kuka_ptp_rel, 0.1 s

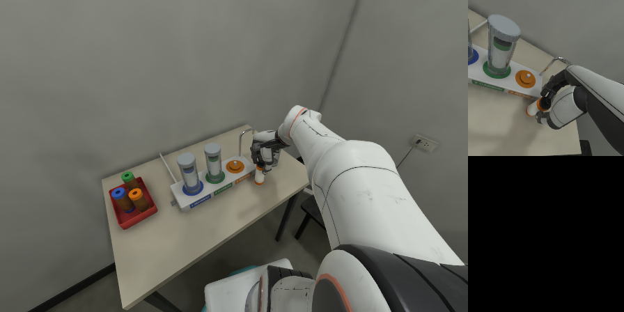R joints 26 -19 129 13 47 -55, 477 -115 108, -1 0 -100, 100 3 -1, 44, tips 21 34 177, 34 99 178, 9 99 178, -14 57 94, -30 55 85. Torso joints 315. Camera 21 133 609, 72 -21 -67, -28 -96 0

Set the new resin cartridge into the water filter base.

GRIP(34.2)
SET_thumb({thumb_x 0.0, thumb_y 1.4, thumb_z 0.0})
SET_index({index_x 0.0, index_y -1.6, index_z 0.0})
SET_middle({middle_x 0.0, middle_y -1.7, middle_z 0.0})
